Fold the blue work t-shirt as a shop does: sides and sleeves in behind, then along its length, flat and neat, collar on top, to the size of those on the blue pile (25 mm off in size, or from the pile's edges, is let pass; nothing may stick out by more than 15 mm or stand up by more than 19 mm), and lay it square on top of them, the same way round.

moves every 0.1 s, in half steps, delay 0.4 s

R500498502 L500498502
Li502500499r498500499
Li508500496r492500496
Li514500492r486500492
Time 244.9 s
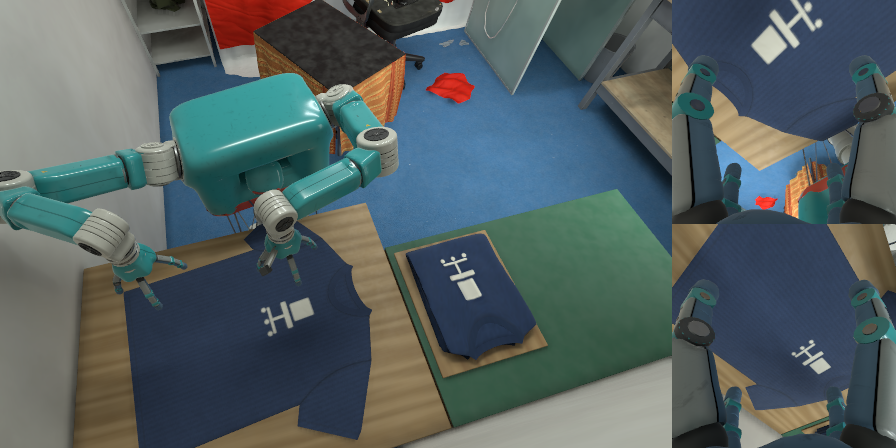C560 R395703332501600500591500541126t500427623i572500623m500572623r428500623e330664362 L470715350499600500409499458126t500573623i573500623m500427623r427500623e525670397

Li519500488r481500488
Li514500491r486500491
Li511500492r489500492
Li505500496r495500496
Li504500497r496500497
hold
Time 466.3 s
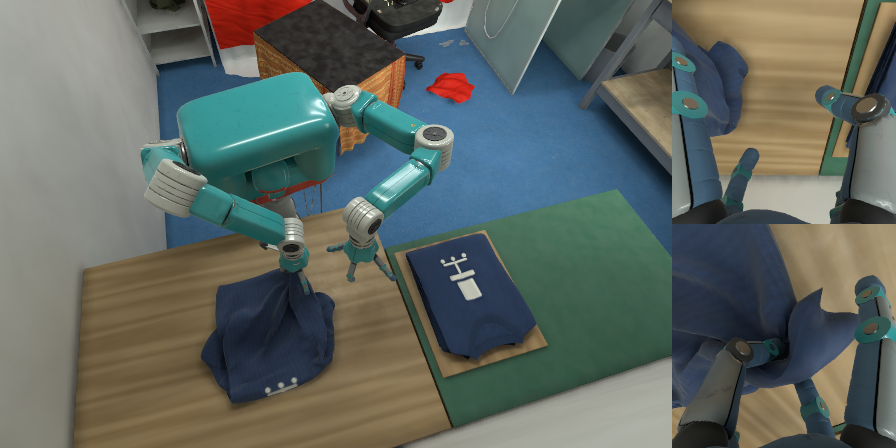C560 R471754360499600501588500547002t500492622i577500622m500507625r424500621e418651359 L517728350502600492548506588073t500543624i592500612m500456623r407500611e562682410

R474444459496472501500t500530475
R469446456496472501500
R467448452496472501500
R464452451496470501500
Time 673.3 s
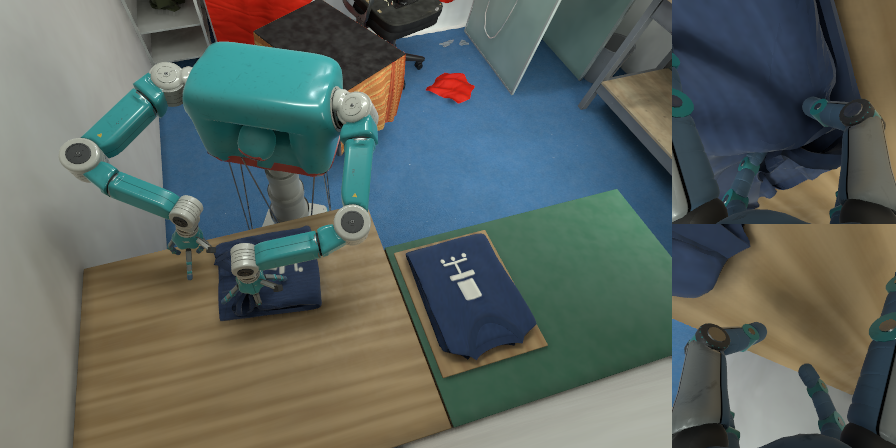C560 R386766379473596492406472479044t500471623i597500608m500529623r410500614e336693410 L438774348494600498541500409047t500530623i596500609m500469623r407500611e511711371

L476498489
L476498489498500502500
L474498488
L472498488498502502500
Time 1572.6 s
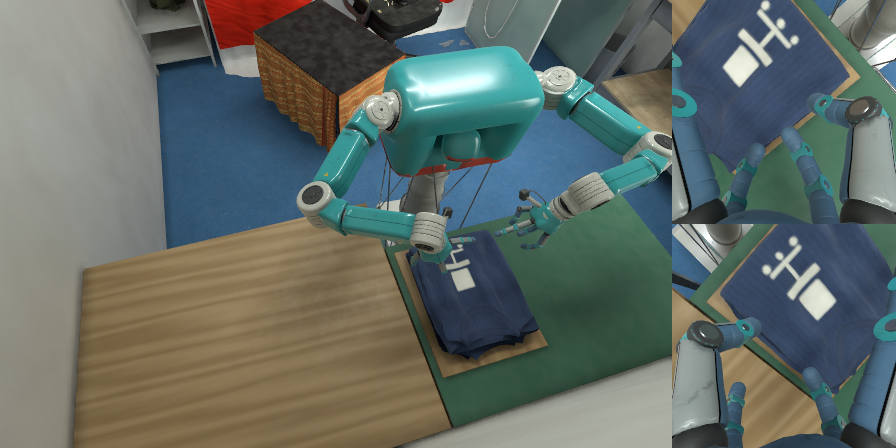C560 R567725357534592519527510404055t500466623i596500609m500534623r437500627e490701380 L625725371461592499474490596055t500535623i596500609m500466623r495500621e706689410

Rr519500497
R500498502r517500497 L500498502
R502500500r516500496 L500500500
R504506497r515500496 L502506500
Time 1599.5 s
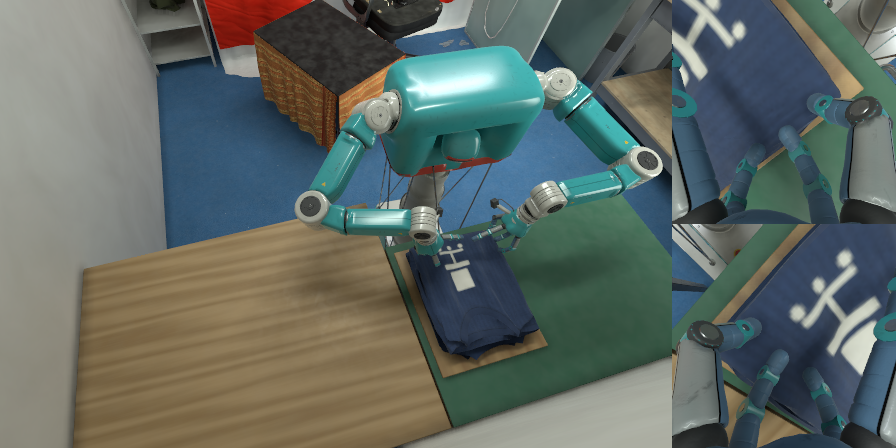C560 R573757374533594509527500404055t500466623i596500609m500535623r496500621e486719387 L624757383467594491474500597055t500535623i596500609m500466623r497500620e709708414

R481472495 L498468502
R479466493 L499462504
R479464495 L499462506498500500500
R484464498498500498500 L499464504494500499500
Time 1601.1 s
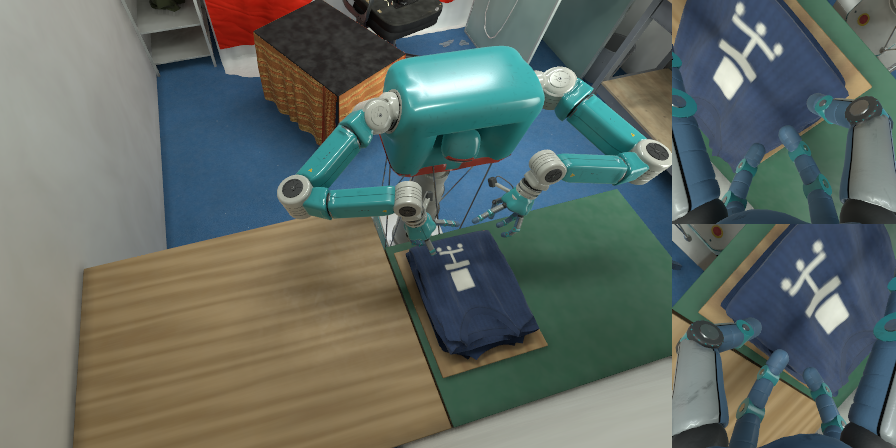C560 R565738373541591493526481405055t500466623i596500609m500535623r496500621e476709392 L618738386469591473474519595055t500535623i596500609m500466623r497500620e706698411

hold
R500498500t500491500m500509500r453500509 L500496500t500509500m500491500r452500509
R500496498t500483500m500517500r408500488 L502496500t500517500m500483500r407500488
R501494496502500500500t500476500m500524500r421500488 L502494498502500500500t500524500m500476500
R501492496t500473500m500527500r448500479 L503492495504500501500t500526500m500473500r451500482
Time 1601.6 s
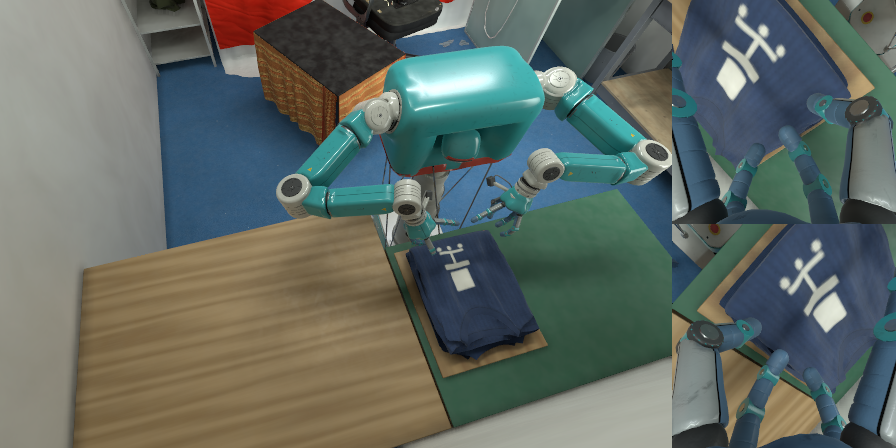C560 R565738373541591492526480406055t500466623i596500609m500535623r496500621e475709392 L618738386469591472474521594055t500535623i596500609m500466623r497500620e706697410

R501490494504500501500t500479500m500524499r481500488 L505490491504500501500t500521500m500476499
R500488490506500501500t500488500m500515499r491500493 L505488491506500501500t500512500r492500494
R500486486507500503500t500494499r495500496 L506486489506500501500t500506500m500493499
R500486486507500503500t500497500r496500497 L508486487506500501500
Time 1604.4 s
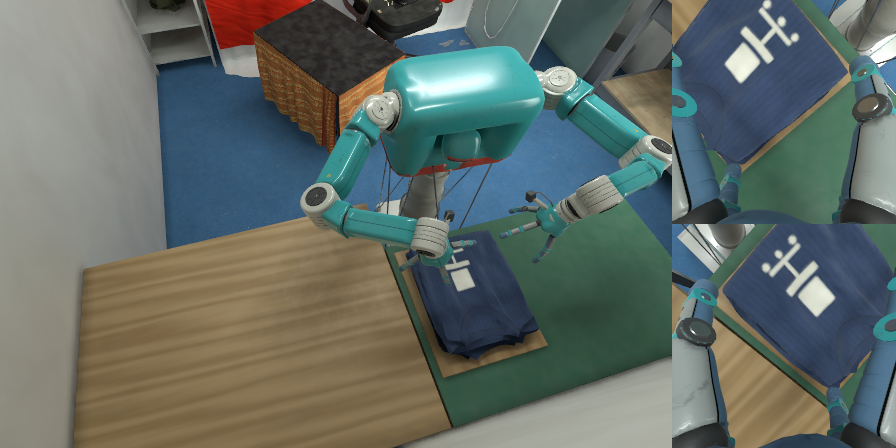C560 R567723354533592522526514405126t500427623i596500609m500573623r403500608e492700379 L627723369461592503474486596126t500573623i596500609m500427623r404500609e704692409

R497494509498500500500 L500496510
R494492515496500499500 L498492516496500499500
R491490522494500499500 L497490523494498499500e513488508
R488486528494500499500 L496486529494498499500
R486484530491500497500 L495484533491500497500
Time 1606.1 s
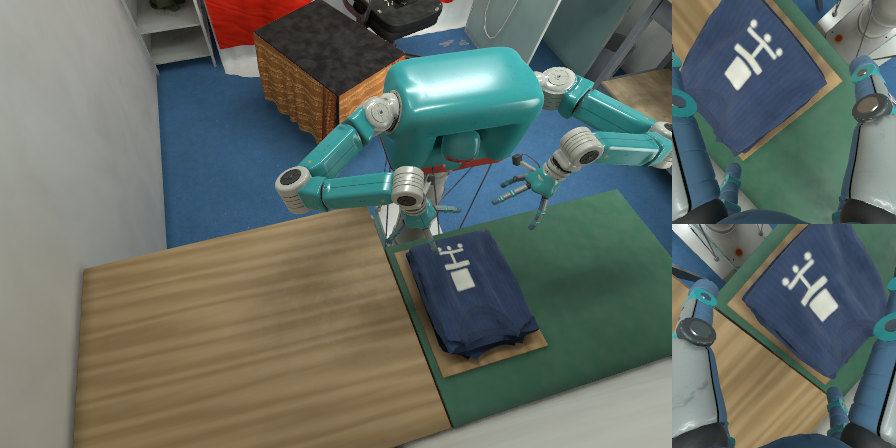C560 R558715372537593505526494404126t500427623i596500609m500573623r403500608e476697388 L624715389466593484473506596126t500573623i596500609m500427623r404500609e710684414

L501496506
hold
hold
hold
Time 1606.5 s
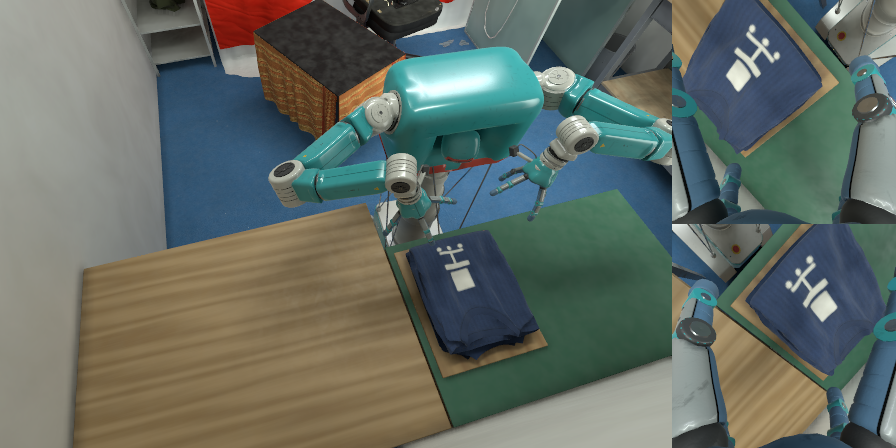C560 R556713376538592501526490404126t500427623i596500609m500573623r403500608e472695392 L624713393466592481473510596126t500573623i596500609m500427623r404500609e710681414

hold
hold
hold
hold
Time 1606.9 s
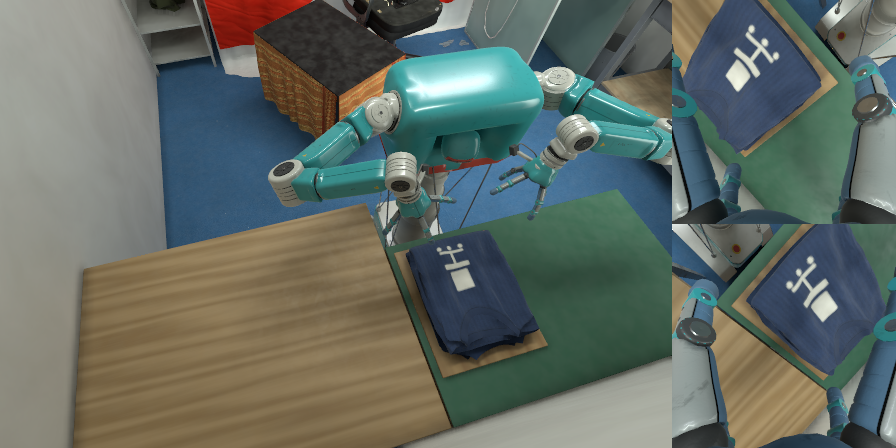C560 R556713377538592501526490404126t500427623i596500609m500573623r403500608e472694392 L624713394466592481473510596126t500573623i596500609m500427623r404500609e711681414

hold
L498498502
hold
hold
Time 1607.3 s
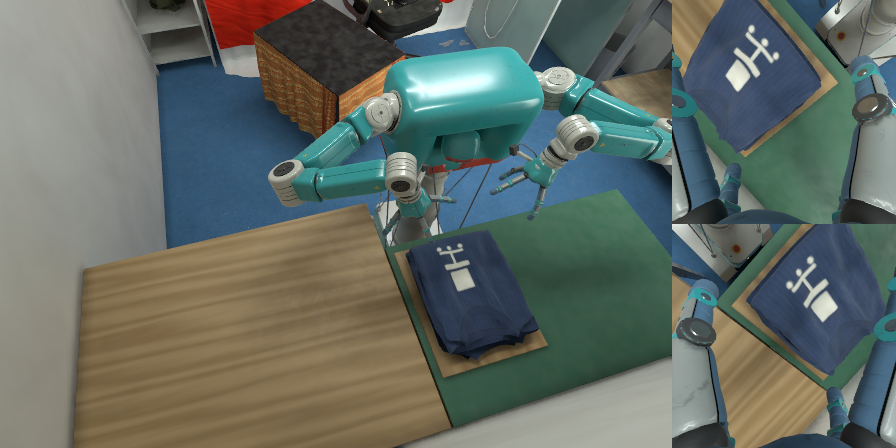C560 R556713377538592501526490404126t500427623i596500609m500573623r403500608e472694392 L624713394466592481473510596126t500573623i596500609m500427623r404500609e711681414

done
